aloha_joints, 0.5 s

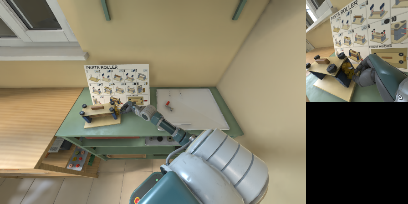R joints -2 26 -9 110 30 -37 64, 551 -134 51, 41 74 -54, 87 -49 0, 0, tips 15 36 124, 16 57 125, 6 43 74, -10 40 66, -22 39 60. Torso joints 722. Base. Head -39 50. Camera 112 -52 619, 50 -40 -77, -63 -78 0
[-0.040, 0.455, -0.150, 1.917, 0.523, -0.649, 1.125, 0.00, 0.015, 0.036, 0.124, 0.016, 0.057, 0.125, 0.006, 0.043, 0.074, -0.010, 0.040, 0.066, -0.022, 0.039, 0.060, 0.722, 0.000, 0.000, 0.000, -0.680, 0.874]

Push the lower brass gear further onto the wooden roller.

[-0.047, 0.470, -0.138, 1.938, 0.532, -0.665, 1.131, 0.02, 0.015, 0.033, 0.124, 0.015, 0.061, 0.125, 0.006, 0.043, 0.074, -0.010, 0.040, 0.066, -0.022, 0.039, 0.060, 0.722, 0.000, 0.000, 0.000, -0.679, 0.874]
